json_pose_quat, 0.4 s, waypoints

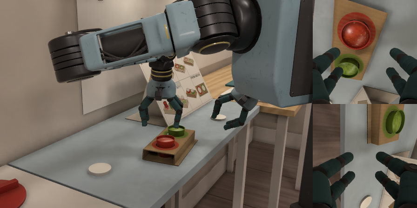R 352 -28 944, 47 41 -78, 59 51 62, 34, tips 18 -25 131, 19 25 131, -19 26 131, -19 -25 131. L 382 175 960, 11 -6 -99, 55 83 2, 76, tips 19 46 131, 19 -46 131, -19 -46 131, -19 46 131. Base. Camera -490 626 1307, 86 -43 -29, -45 -90 0
{"right": {"position": [0.352, -0.028, 0.944], "rotation": [0.134, 0.393, 0.859, 0.300], "gripper": 0.034, "thumb": [0.018, -0.025, 0.131], "index": [0.019, 0.025, 0.131], "middle": [-0.019, 0.026, 0.131], "ring": [-0.019, -0.025, 0.131]}, "left": {"position": [0.382, 0.175, 0.960], "rotation": [0.062, 0.287, 0.956, -0.010], "gripper": 0.076, "thumb": [0.019, 0.046, 0.131], "index": [0.019, -0.046, 0.131], "middle": [-0.019, -0.046, 0.131], "ring": [-0.019, 0.046, 0.131]}, "base": [0.000, 0.000, 0.000]}

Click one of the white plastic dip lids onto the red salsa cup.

{"right": {"rotation": [0.134, 0.393, 0.859, 0.299], "index": [0.019, 0.024, 0.131]}, "left": {"position": [0.356, 0.290, 0.944], "rotation": [0.026, 0.599, 0.800, -0.004], "gripper": 0.077, "thumb": [0.019, 0.046, 0.132], "index": [0.019, -0.046, 0.132]}}
